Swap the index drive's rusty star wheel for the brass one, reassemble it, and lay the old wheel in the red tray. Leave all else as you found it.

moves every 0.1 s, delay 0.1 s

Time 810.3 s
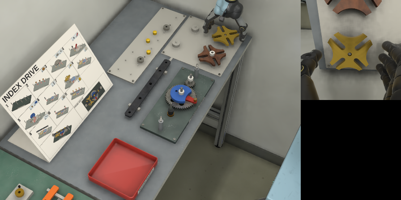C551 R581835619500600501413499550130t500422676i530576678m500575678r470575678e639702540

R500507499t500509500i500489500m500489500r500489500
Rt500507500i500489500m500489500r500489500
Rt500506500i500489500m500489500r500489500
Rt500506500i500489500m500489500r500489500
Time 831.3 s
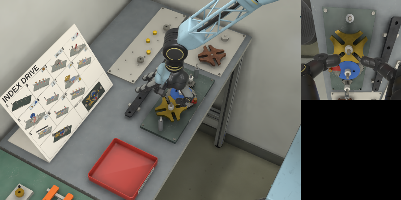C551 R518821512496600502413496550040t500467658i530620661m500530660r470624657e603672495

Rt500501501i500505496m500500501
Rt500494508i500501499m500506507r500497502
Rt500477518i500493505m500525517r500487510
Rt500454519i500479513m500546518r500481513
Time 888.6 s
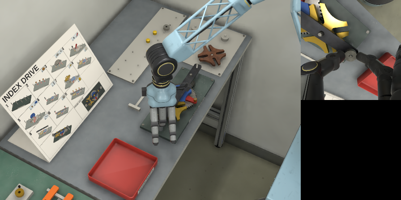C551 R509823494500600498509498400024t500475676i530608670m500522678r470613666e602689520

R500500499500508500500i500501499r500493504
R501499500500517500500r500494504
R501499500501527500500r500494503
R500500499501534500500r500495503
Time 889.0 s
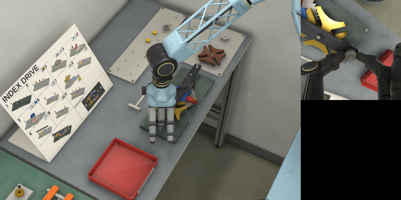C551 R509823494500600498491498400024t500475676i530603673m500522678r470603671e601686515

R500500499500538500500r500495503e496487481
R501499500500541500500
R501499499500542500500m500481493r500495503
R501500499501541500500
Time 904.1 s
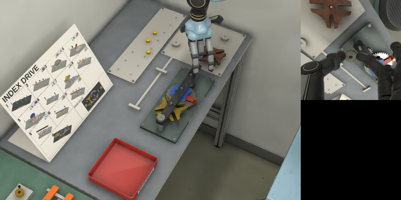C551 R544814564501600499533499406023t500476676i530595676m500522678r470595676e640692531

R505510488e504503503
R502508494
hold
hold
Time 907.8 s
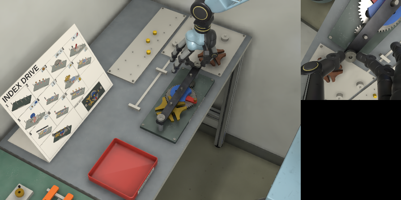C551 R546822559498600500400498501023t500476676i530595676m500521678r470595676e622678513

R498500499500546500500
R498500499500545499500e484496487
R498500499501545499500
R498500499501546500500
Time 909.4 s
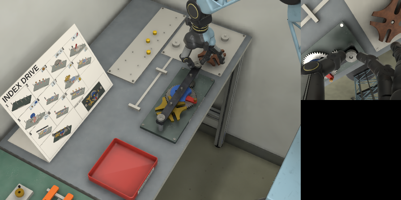C551 R546822560502600500596498528023t500477676i530595676m500522678r470595676e595673492

R500500500501547500500
R500500500500547499500
R500499500500540499500
R499500500500521500500
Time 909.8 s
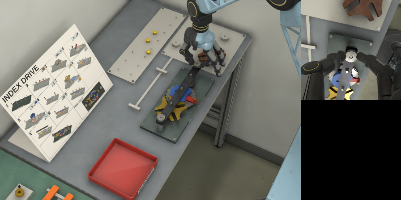C551 R546822560502600499588498452023t500477676i530595676m500523678r470595676e587675487

R499500500500506500500
hold
hold
R499498499500496500500t500505498m500490497
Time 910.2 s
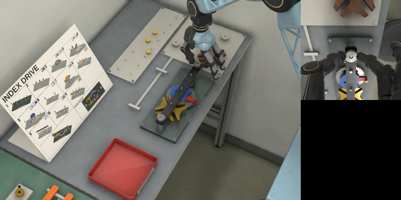C551 R546822560502600499585498447023t500477676i530595676m500523678r470595676e586675486

R498498498500493500500t500501500m500498500
R498497498500488500500t500499500m500501500e508497502
R499497498500480500500
R500498499500468500500t500499500m500500499
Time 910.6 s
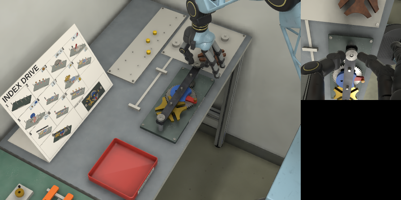C551 R545821560502600499591498459026t500476676i530595676m500525679r470595676e588674487

R500499500500457500500t500498500
R501499500500452500500t500496500m500503500
R501500500499452501500t500494500i500513493m500504499r500514493
R500501500499452500500i500519489r500517491
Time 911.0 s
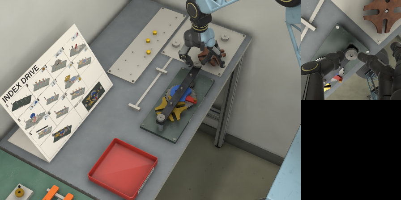C551 R546821560502600501597498522030t500473676i530595676m500527679r470595676e593673489

R500500500500453500500i500519488m500501500r500517490e516499512
R500500500500454500500i500516489r500516489
R501500500499454501500i500512491r500513490
R500500500499454501500i500508493r500509492
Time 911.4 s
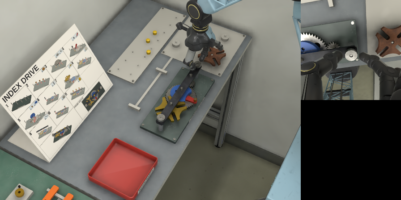C551 R546821560502600502558497581036t500469676i530618662m500529678r470617663e599672494

R500500500499455500500i500504496r500505496
R501500500500455500500
R500500500500454500500i500502499r500501499
R501500500499454500500e518502514
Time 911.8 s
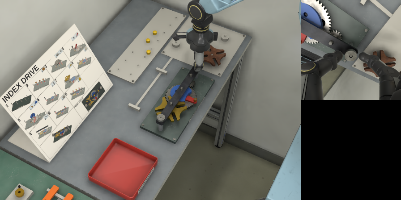C551 R545821560500600503492497600036t500469676i530624657m500529678r470625657e605673498

R501500500499454500500r500501499
R501500500499454500500r500503497
R500500499499454500500r500503497
R500500500499455501500r500504496
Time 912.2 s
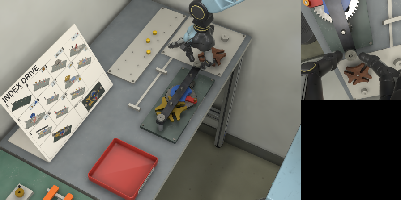C551 R546821559499600502429498570036t500469676i530625657m500529678r470621660e612674504

R500500501499455501500e519506516
R500500500500454500500
R500500500500454500500
R500500500499454500500
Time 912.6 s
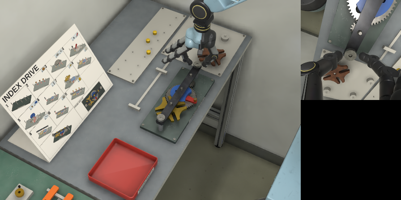C551 R546821560498600500400498498036t500469676i530625657m500529678r470621660e621677511

R500501501499454500500e519511519
R500501501499453500500
R500500500499453500500
R500500500500452501500
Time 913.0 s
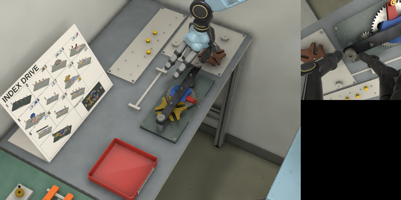C551 R546821560499600499420498440036t500469676i530625657m500529678r470621660e627680517

R500500500500452501500
R500500500499452500500e517516520
R499501500499452500500
R500502500500453500500
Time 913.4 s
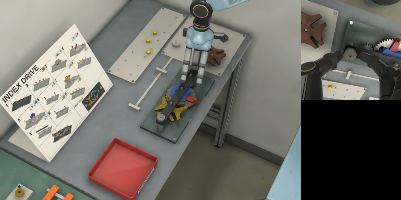C551 R546821560500600498482498402036t500469676i530625657m500529678r470621660e634686525

R500502499500453500500e515519518
R499502499500461500500
R500502501500481500500
R500500500500496500500
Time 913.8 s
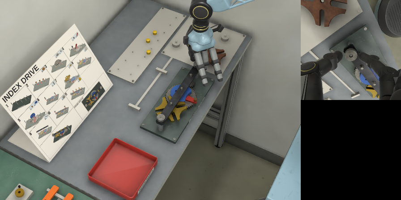C551 R546822560501600498543498410036t500469676i530625657m500529678r470621660e641694533

hold
hold
R500501500t500504500m500496500r500504497
R500502499500500500500t500506500m500494500
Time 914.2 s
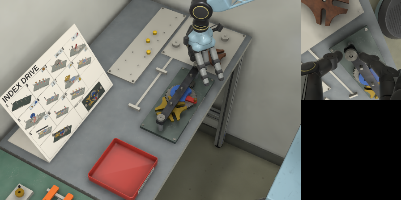C551 R546821560501600498543498410036t500469676i530625657m500528678r470621660e641694533

Rm500494500
Rt500506500m500494500
R500500500t500502499m500498499
R500500500500503500500t500505498i500498501m500492497r500498502
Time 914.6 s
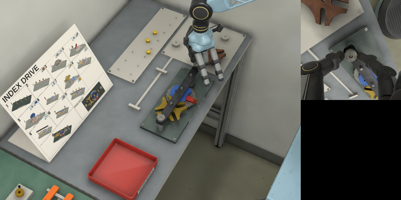C551 R546822560501600498543498410026t500474677i530625657m500523679r470625657e641694533

R500500500500520500500t500508497i500494505m500487495r500493506
R500500500500539500500t500510496i500493506m500484494
R499499499501547500500t500509497i500492506r500492506
R500499500501548500500t500509497i500492506r500492506e485484484
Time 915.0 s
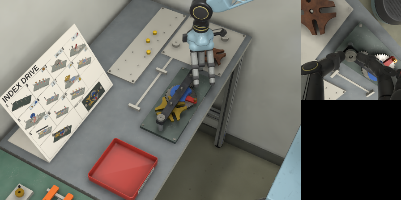C551 R546822560500600498505498400023t500476675i530619662m500522678r470619662e638691530

R500499500500547500500i500492506r500492506
R500499500500547500500i500492505m500486495r500492505
R500499499500548500500i500492505r500492505
R500499499501548500500i500492505r500492505
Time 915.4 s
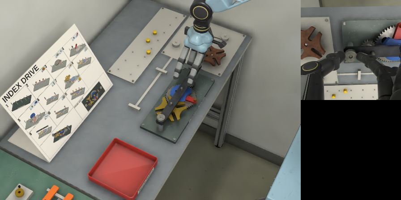C551 R546822560499600498437498422023t500475676i530608669m500521678r470609669e631684523

R500499500501547500500i500492505r500492505
R499499499500547500500e484491484
R500499499500548500500
R500499499500548500500
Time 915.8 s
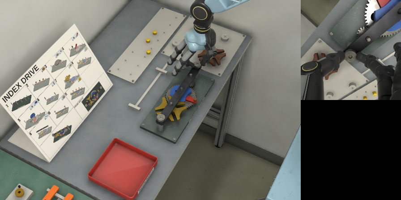C551 R546822560498600500400498493023t500475676i530600675m500521678r470600674e622678513

R499499499500547499500
R500499499500546499500
R499499499501545500500e486494487
R499499499501545500500
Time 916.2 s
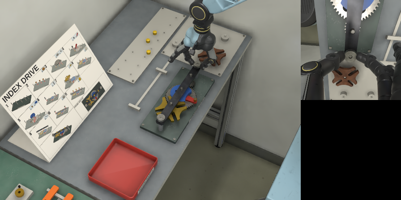C551 R546822560498600501415498553023t500475676i530599675m500521678r470600675e615676508

R499499499500545500500
R499499499500546500500
R499499499501546500500
R499499499501545499500
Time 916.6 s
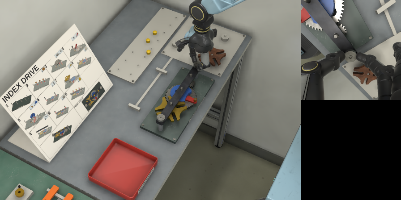C551 R546823560499600502470498595023t500475676i530599675m500521678r470600675e609674502

R499499499500545499500
R499499499500546500500e487500490
R499499499500546500500
R499499499500545500500
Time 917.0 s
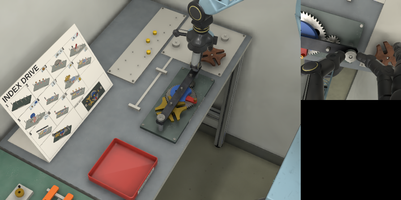C551 R546823560501600501547498589023t500476676i530599675m500522678r470600675e601673496

R498499499500546499500
R499499499501547499500
R499499499501547500500
R499499499500547500500e488501492
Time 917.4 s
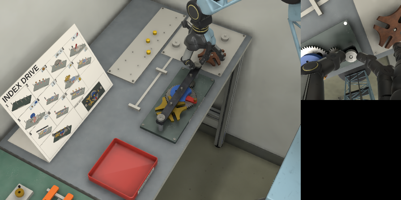C551 R546823560501600501593498536023t500476675i530599675m500522678r470600675e594673491

R499499500500547499500
R499499500500548499500
R499499499500548500500
R499499499500540500500
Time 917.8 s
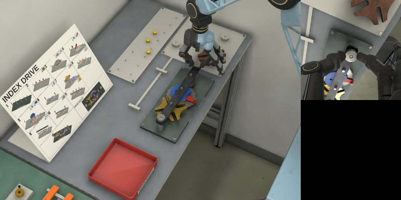C551 R546823560502600499596498473023t500476675i530599675m500523678r470600675e589674488

R499499499500521500500
hold
hold
R499498499500497499500t500507498m500487496
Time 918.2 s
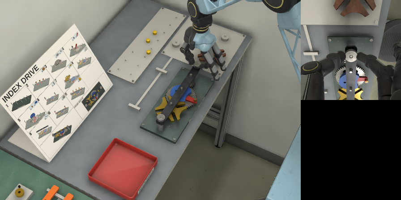C551 R546823560501600499585498447023t500476675i530599675m500523678r470600675e586675486

R499497499500494499500t500503499m500494498
R499497499500488500500t500499500m500500499
R500496499500480500500m500500499
R500497499500467500500t500499500m500500499e514497508
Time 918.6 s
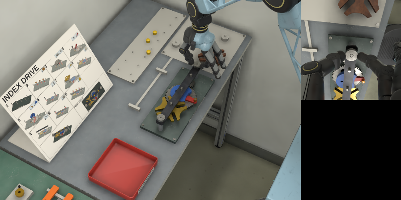C551 R546822560502600499591498459026t500476676i530599675m500525678r470600675e586675486

R500498500499457500500t500499500
R501499501499453500500t500497500m500501500
R500500500500452501500t500495500i500506497m500503500r500506497
R500500499500452501500t500495500i500514491r500514491
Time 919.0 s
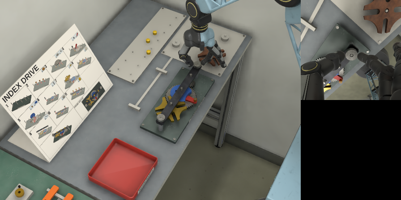C551 R545821560502600501595498531030t500473676i530601674m500526678r470601674e594673490

R501500500499453500500i500514491r500514491
R500500500499454500500i500512491r500512492
R500500500500454500500i500513490r500512491e517499511
R501500500500454501500i500510492r500508493
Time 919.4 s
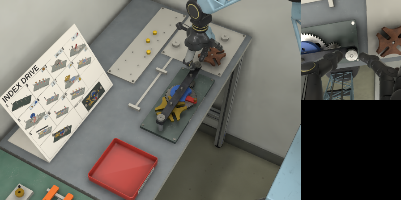C551 R545821560501600502559498581035t500470676i530615665m500528678r470617664e598673493

R501500500499454501500i500507494
R500500500499454500500r500505496
R500500500500454500500r500503497
R501500500500454500500i500501499
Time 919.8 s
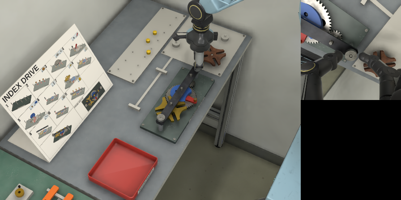C551 R545821560500600502483498598036t500470676i530624657m500528678r470620661e606673499

R501500500499455500500r500505496
R500500500499455500500r500505496e518504515
R500500500499454500500
R501500500499454501500r500504496
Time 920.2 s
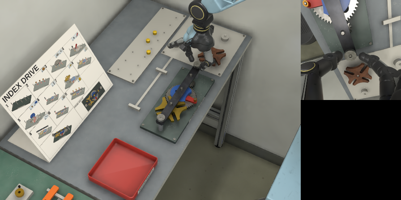C551 R546821560499600502429498570036t500470676i530625657m500528678r470622659e612674503

R500500500499454501500r500502498
R500500500500454500500
R500500500500455500500e517507516
R500500500500455500500
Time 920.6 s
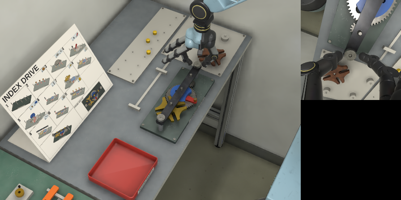C551 R545821560498600500400498507036t500470676i530625657m500528678r470625657e619676509

R501501501499454500500
R500500500499453500500
R500500501499452500500
R500500501500452500500e518513519
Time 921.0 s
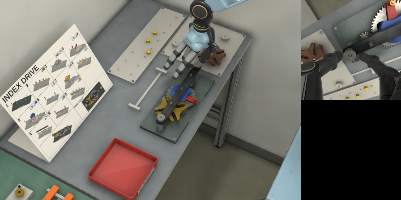C551 R546821560499600499420498440036t500470676i530625657m500528678r470625657e626680516

R499501500500452500500
R500501500499452500500
R500500500499452500500
R500501500499453500500
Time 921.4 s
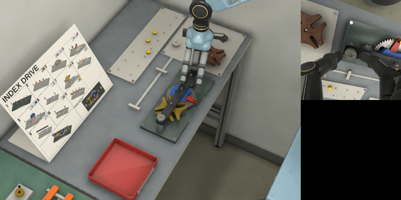C551 R546821560500600498482498402036t500470676i530625657m500528678r470625657e634686525

R500502499500453500500e516519519
R500502500500461500500
R500501500499481500500
hold
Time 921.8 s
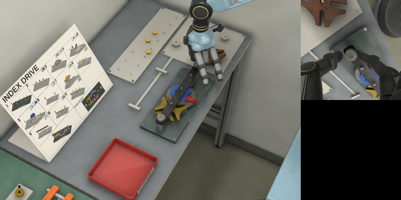C551 R546821560501600498543498410036t500470676i530625657m500528678r470625657e640693532

R500500500500500500500
hold
R500500500
R500501499t500503500m500497500
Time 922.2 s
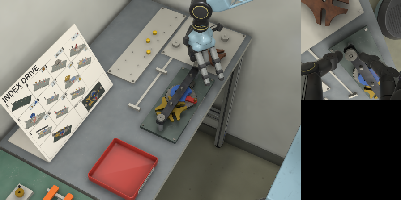C551 R546821560501600498544498410036t500470676i530625657m500528678r470625657e641694533

R500502499t500504500m500495500
R500502500t500504500m500495500
Rt500504500m500495500
Rt500504500m500495500
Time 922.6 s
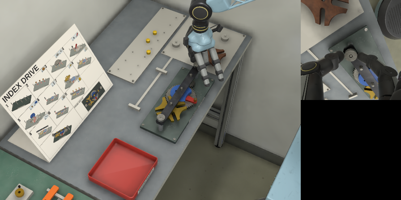C551 R546822560501600498544498410028t500473676i530625657m500524678r470625657e640694533

Rt500501500m500497499
R500500500500510500500t500504498i500496503m500492497r500496503
R500500500501529500500t500508497i500493506m500487495r500493506
R500500500501542500500t500509497i500492506m500486495r500493506
R500499500500547500500i500492506m500486495r500492506
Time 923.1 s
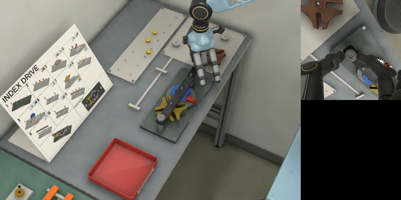C551 R546822560501600498525498403024t500475675i530621660m500522678r470621660e638692531

R500499500500548500500i500492506r500492506
R500499500501548500500i500492505r500492506e485485483
R500499500501548500500i500492505r500492505
R500499499500547500500i500492505m500487496r500492505
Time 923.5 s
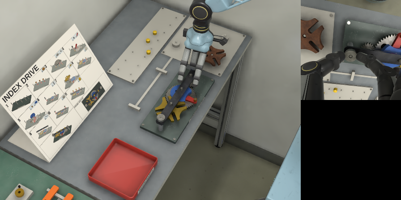C551 R546822560499600498454498411023t500475675i530611667m500521677r470612667e631685523

R500499499500547500500i500492505r500492505
R500499499501548500500t500509497i500492504r500492505
R500499499501548500500i500491504
R500499499500547500500e485492485
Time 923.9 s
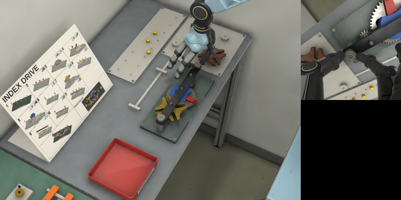C551 R546822560498600500403498474023t500475675i530600673m500521678r470601674e622678513

R500499499500547500500
R500499499500546499500
R499499498500546499500
R499499499500546500500
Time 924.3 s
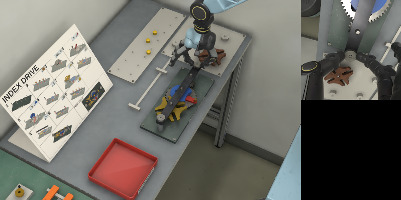C551 R546823560498600501407498536023t500475675i530596675m500521678r470599675e616676508

R500499499501545500500
R499499498501545500500e486497488
R499499498500546500500
R499499499500546500500
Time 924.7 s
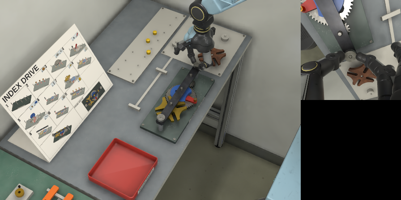C551 R546823560499600502460498592023t500475675i530596675m500521678r470599675e608674501

R499499499500545499500
R499499499500545499500
R499499499500546500500
R499499499501547500500
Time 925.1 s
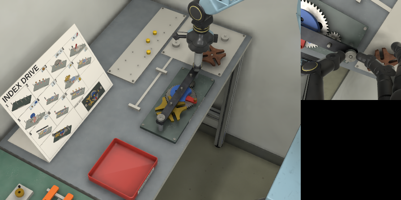C551 R546823560500600502520498598023t500475675i530596675m500521678r470599675e602673497

R499499499501547499500e486500490
R499499499500547499500
R499500499500547500500
R499500499500548500500
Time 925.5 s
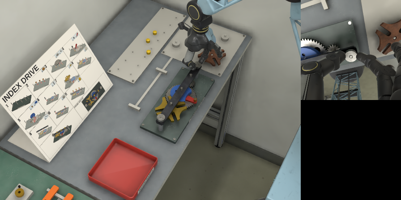C551 R546823560502600501580498560023t500476675i530596675m500522678r470599675e596673493

R499499499500548500500
R499499499500547499500
R499499499500547499500
R498499499500546500500
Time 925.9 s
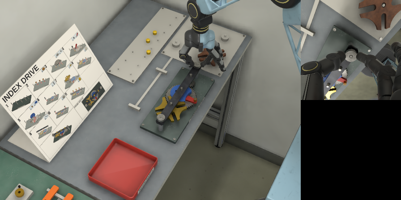C551 R546823560502600500600498491023t500476675i530596675m500522678r470599675e589674488

R499499499500531500500e492502495
R499500499500512499500t500507498i500499501m500484494r500500499
hold
Rr500499500
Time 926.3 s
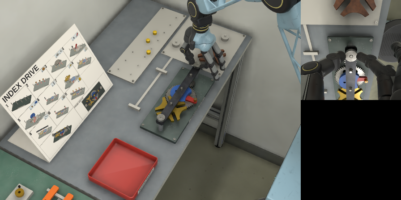C551 R546823560502600499585498447023t500476675i530595675m500522678r470598675e585675486

R499499499t500506498m500487495r500497501
R499499499500497500500t500502499m500494498r500499501
R499498499500495500500t500499500m500501500r500501500
R499497499500489500500
